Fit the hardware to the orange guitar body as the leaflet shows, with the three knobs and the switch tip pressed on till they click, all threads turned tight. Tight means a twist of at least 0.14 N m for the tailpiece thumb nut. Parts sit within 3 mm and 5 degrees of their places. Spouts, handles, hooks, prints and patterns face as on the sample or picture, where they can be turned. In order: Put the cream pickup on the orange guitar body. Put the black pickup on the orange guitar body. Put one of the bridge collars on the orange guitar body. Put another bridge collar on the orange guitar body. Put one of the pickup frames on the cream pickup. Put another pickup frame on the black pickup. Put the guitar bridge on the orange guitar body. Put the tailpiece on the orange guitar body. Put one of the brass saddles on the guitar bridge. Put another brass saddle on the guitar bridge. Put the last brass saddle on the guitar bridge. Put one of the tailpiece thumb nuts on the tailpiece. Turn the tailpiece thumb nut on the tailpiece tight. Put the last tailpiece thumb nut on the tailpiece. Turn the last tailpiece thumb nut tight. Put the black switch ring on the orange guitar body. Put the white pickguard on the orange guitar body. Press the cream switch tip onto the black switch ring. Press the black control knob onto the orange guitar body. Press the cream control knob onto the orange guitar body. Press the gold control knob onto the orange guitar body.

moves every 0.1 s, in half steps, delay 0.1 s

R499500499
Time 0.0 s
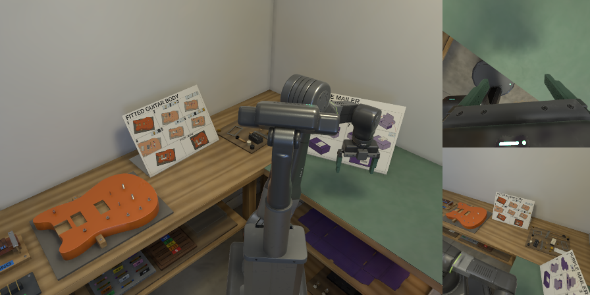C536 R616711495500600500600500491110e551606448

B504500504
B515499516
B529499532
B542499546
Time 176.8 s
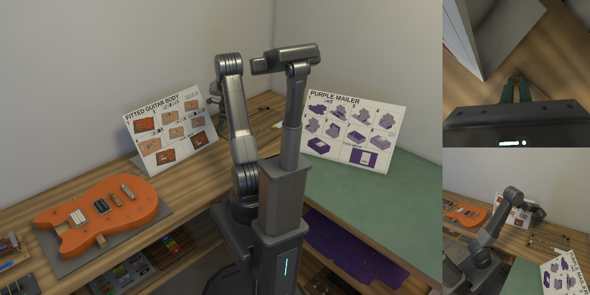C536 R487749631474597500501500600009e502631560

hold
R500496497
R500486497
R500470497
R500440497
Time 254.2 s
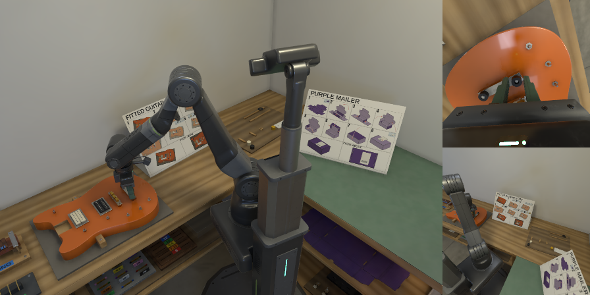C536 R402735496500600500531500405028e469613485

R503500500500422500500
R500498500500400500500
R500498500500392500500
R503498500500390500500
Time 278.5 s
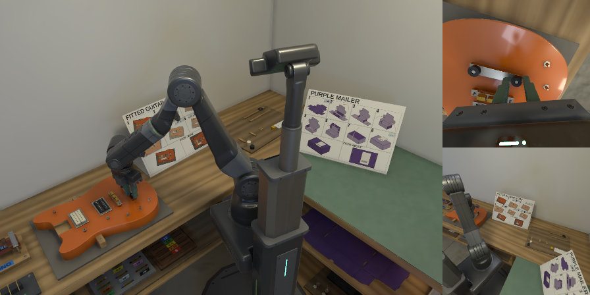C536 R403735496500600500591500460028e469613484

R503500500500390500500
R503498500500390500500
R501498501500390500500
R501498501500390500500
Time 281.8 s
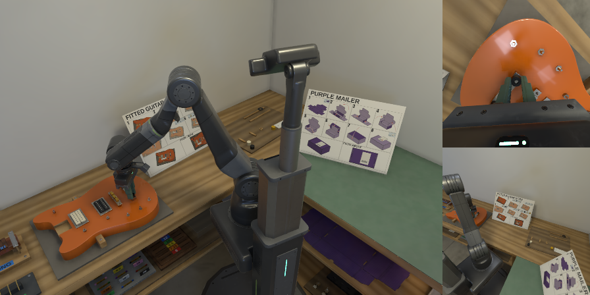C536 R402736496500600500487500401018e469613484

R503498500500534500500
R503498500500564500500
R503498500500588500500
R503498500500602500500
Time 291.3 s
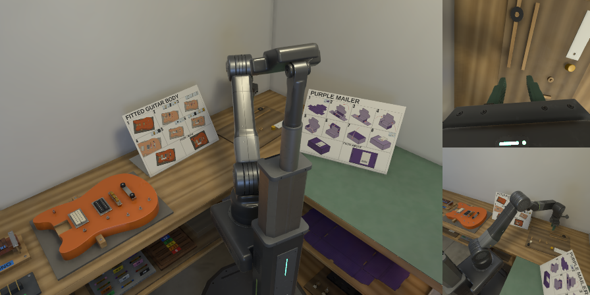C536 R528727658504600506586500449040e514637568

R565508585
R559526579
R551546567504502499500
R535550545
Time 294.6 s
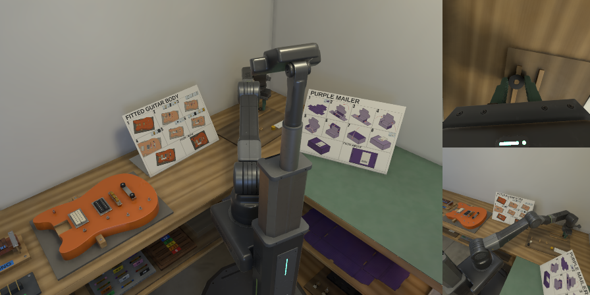C536 R547749684505600507585500448029e523675590

hold
hold
R497490497
R497478497
R499454496
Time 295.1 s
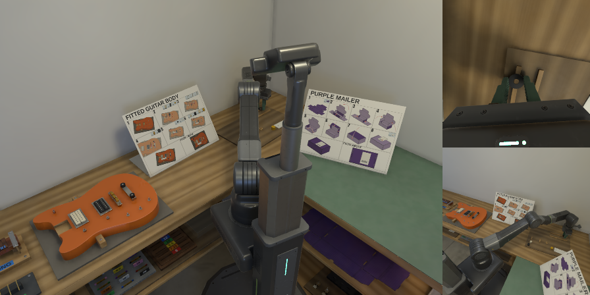C536 R547748684505600507585500448029e523675590

R499426496
R493412481500498500500
R480418459500494500500
R466436433500490500500
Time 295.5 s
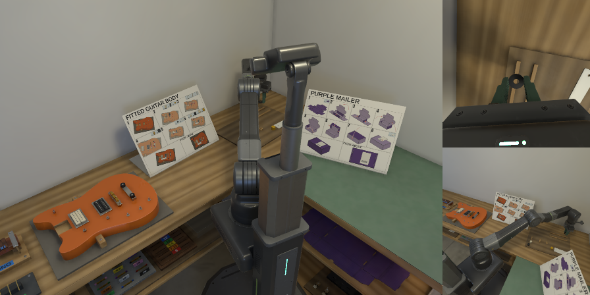C536 R546735682505600507585500448029e523668588

R455468413500488500500
R448490403500486500500
R444498401499484499500
R441498401497484500500
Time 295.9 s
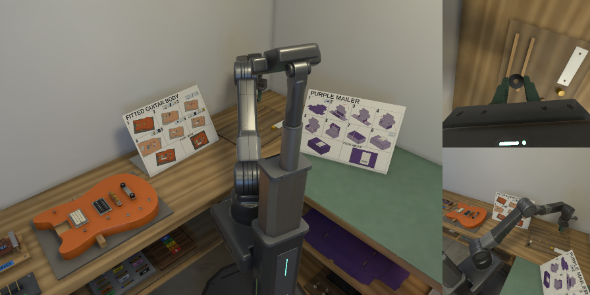C536 R537727666504600508590500456029e518643573

R438500404499486501500
R437498405500486500500
R434498408500484500500
R432498410497484500500
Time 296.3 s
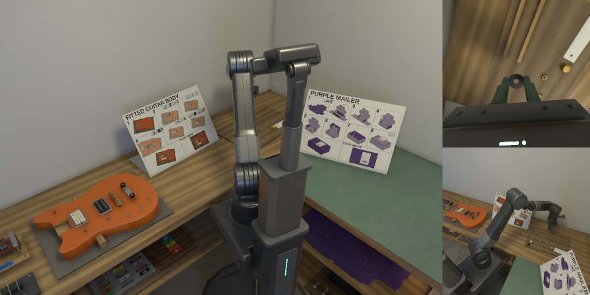C536 R524727645503600509594500467029e512627557

R431498411497486500500
R428498414499486501500
R427498415500484500500
R427498415500484500500
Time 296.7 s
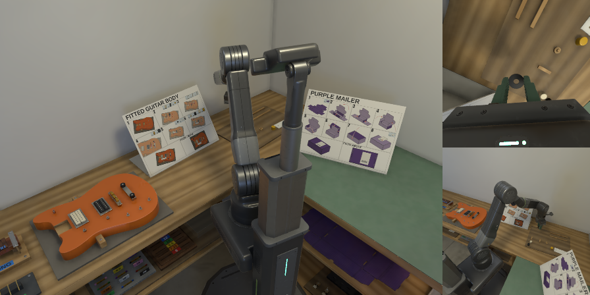C536 R508727626502600508597500478029e507617543

R424498418499486501500
R422500419499486501500
R421500421500486500500
R421498421500484500500
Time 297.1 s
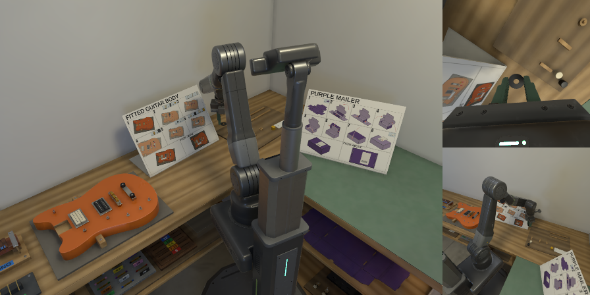C536 R492727608502600508599499489029e502612531

R421498424499484501500
R418498426499486501500
R417498428499486501500
R415500426499484501500
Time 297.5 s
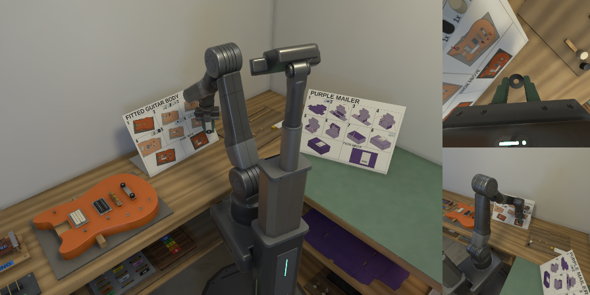C536 R474726591501600509600499500029e497608520

R415500429499484501500
R415498429499486501500
R414498430499486501500
R414500430499484501500
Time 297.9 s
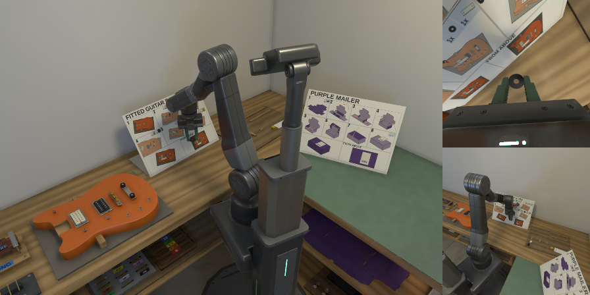C536 R455727576500600508599499512029e493607512

R414500433500484500500
R412500435501486501500
R409500435500486503500
R409498435499484501500
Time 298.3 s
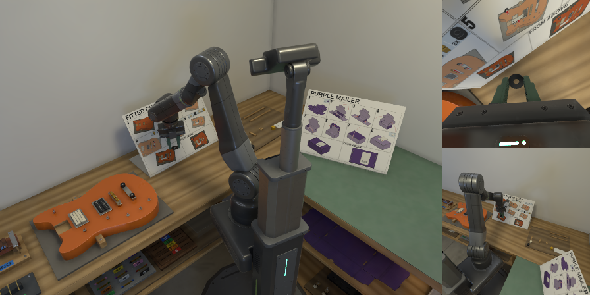C536 R436727561499600509597499523029e487608507

R411498436499484501500
R412500435499484501500
R412500435499486501500
R411498436499486501500
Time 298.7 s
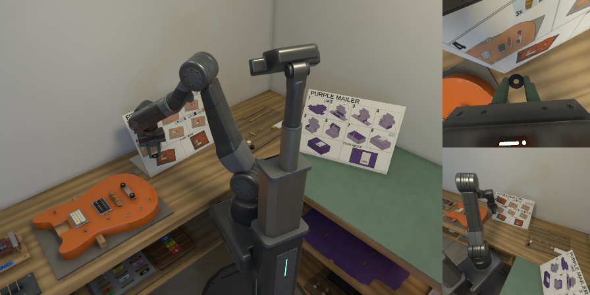C536 R416727546498600508594499535029e478610503

R412498437499484501500
R414500436500484500500
R414500436500486500500
R412498435499486501500
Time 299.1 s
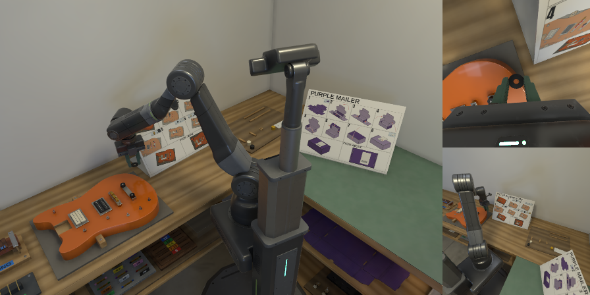C536 R396727532497600508589499545029e467615498

R414498433500484503500
R414498433500484503500
R414498433499486501500
R415500435499486501500
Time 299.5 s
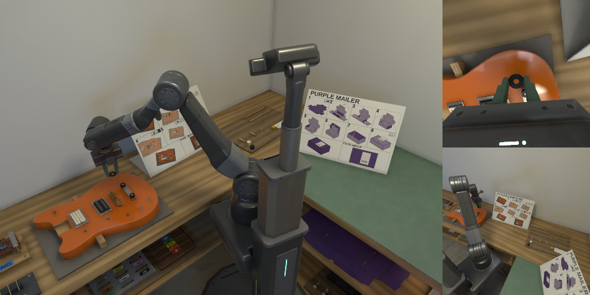C536 R376727518496600507584499555029e456621492

R416500433500484500500
R415498432500484500500
R415498432500484503500
R416498430500486503500
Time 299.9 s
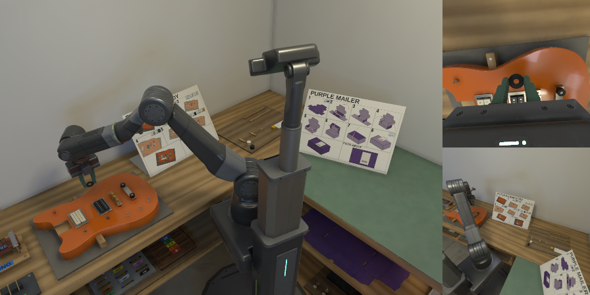C536 R357727503496600507577499564029e444631485

R419498428499486501500
R421506429500484500500
R426516432500486500500
R440524444499490501500
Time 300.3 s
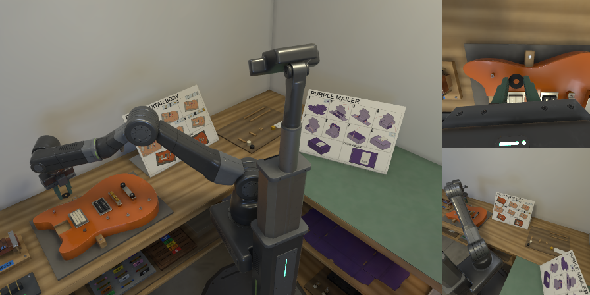C536 R338727487495600506569499573029e431646478

R464526465500492503500
R485518484
R496506496
hold
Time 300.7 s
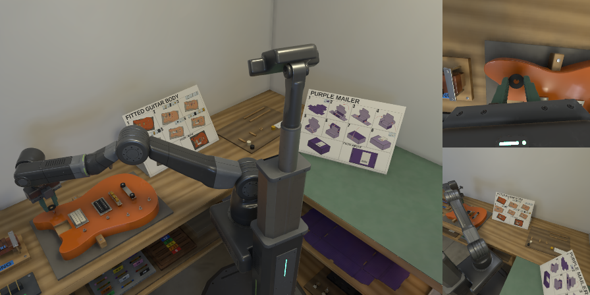C536 R329733479494600506564499577029e424658473

hold
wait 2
R504498501
R506498503
R506498503
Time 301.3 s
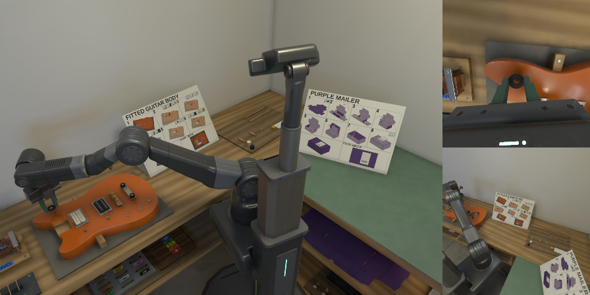C536 R329733479493600506564500577029e424658473

hold
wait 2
R503502500
R506506500
R506508500
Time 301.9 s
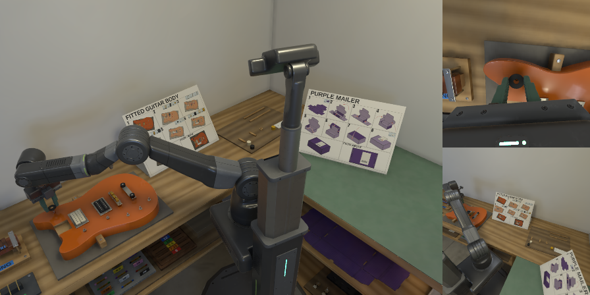C536 R329733479493600506564500577029e425658473

R504508499
R503510500
R503510500
R503508500
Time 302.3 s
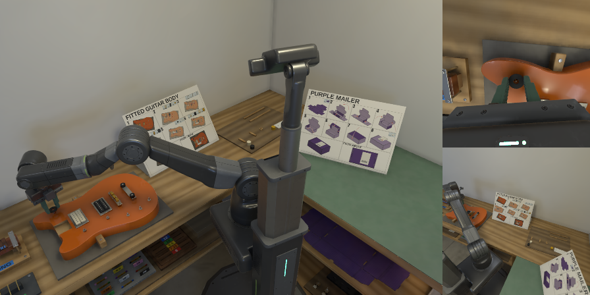C536 R330735479493600506564500577029e425658473

R503508500
R503510500
R501510501
R503508500
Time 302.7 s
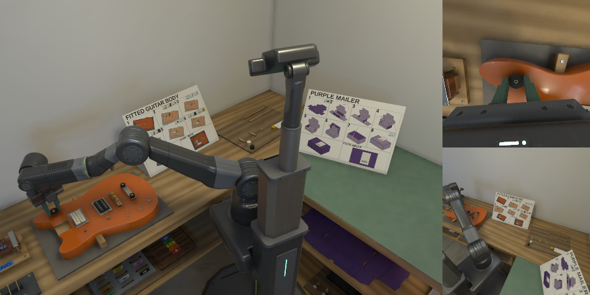C536 R330738479493600506564500577029e424658473

R503508500
hold
hold
R501502501499500499510
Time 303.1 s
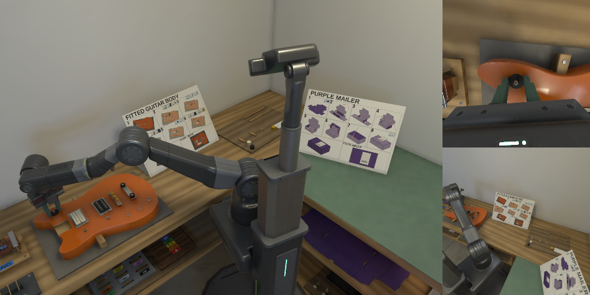C536 R330739479493600506564500577029e424659473

hold
hold
R503502500
R503496500
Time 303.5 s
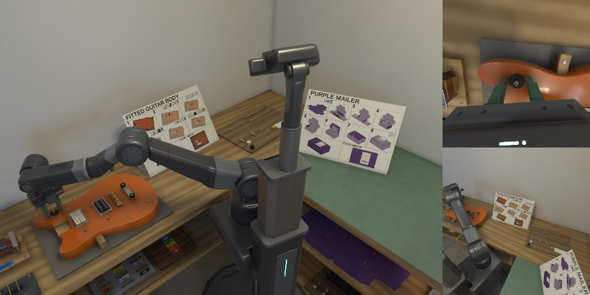C536 R330739479494600505564500577039e424659473

R503482500
R503462500
R504440501
R511436506500502500500
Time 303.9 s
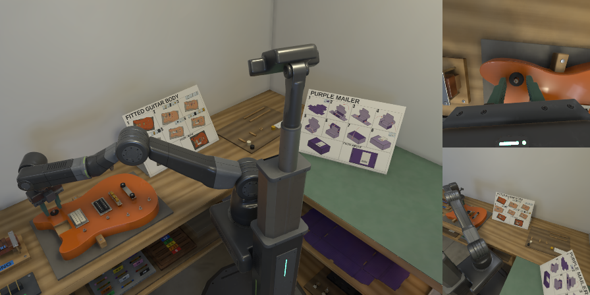C536 R330736479494600505564500577039e424658473

R528460518500506500500
R547486532500510500500
R570496547500514500500
R585498557499516501509
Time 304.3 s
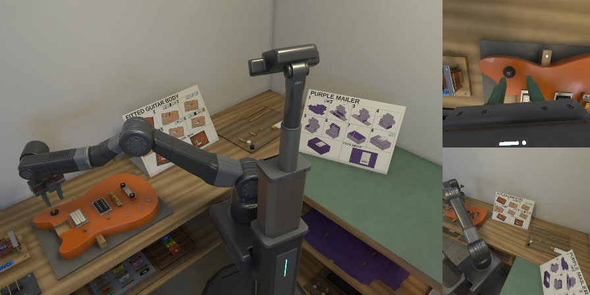C536 R335727483494600506568500574039e430649476

R591498560499518501500
R591498563499518499500
R589498561499518499500
R591498560499518499500
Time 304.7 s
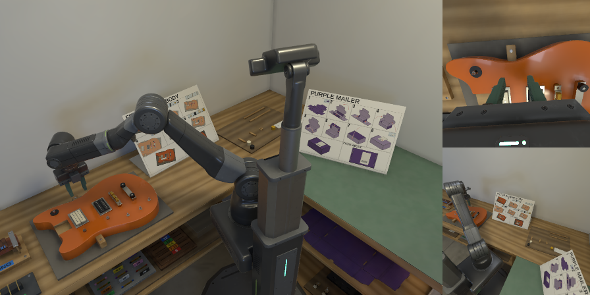C536 R354727495494600505577501564048e443633482

R592498561499518499500
R589498561500518500500
R589498561500518500500
R591498560500518497500
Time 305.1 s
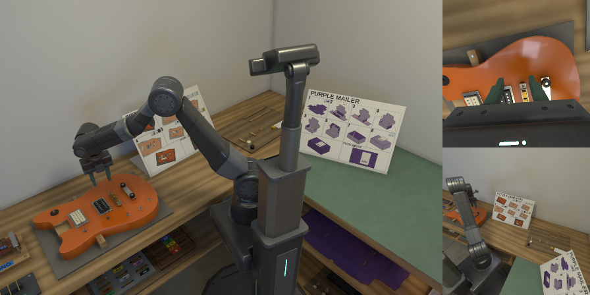C536 R374727509495600505585502553048e455622489

R591498560500518497500
R589498561500518500500
R589498561500520500500
R591498560499520499500
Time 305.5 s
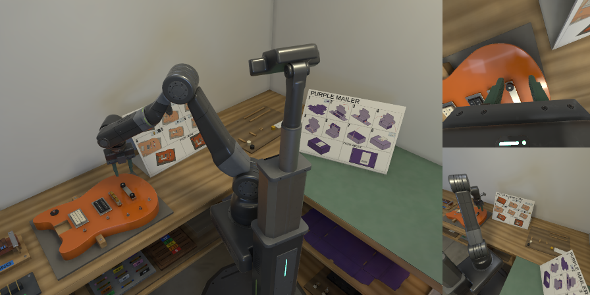C536 R393727522496600505591502541048e467615494

R591498560499518499500
R591498560500518500500
R589498561500518500500
R591498560499518499500
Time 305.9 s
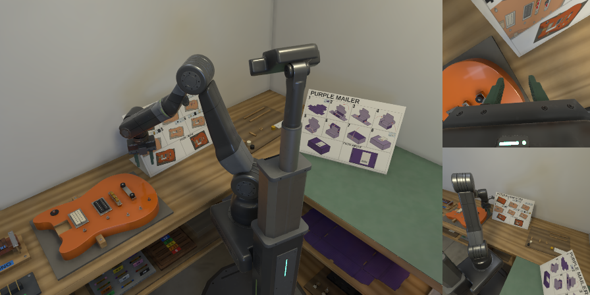C536 R413727536497600504596502527048e478610499

R591500560499518499500
R591500560500518500500
R591500560501518499500
R589498561500518497500
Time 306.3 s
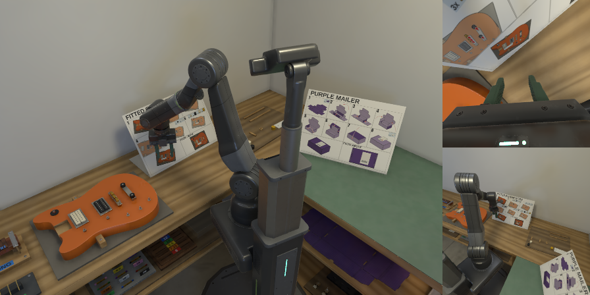C536 R432727549497600504599502514048e488607503

R589498561499518499500
R589498561500518500500
R589498561500518500500
R588500560500518500500
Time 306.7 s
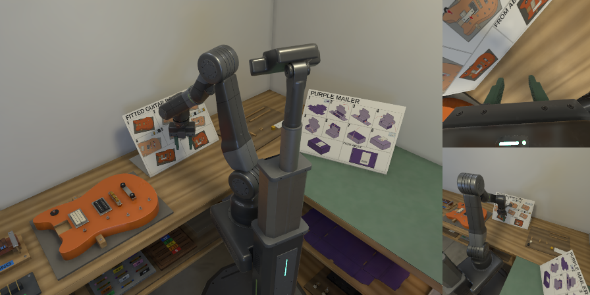C536 R452727562498600503600502500048e495606506

R589500561501518499500
R589498561500518497500
R589498561499518499500
R589500561499518499500
